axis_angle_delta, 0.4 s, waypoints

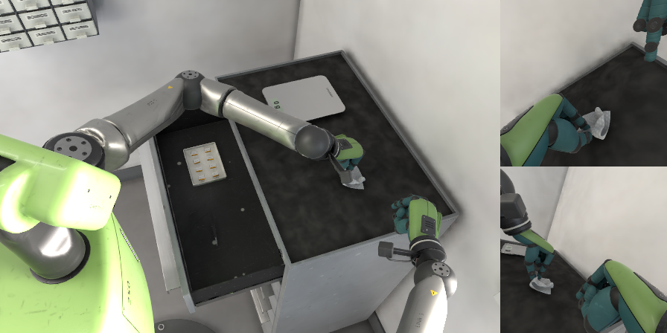R 701 51 240, 6 65 -76, 57 60 56, 0, tips 21 44 80, 18 48 125, 6 43 74, -10 40 66, -22 38 60. L 657 206 195, 12 2 -99, -97 -21 -12, 0, tips 14 -36 125, 17 -51 125, 6 -43 70, -10 -40 62, -21 -39 56. Camera 230 -289 1049, 18 56 -81, 95 -30 0

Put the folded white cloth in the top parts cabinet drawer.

right position: 0.0 0.0 0.0; thumb: 0.0 0.1 0.1; index: 0.0 0.0 0.0; middle: 0.0 0.0 0.0; ring: 0.0 0.0 0.0; little: 0.0 0.0 0.0
left position: 0.0 -0.1 0.1; rotation: 0.07 -0.99 -0.10 0.2; thumb: 0.3 -1.9 -0.6; index: 0.3 1.7 -0.7; middle: 0.0 0.0 -0.5; ring: 0.0 0.0 -0.4; little: 0.0 0.0 -0.3
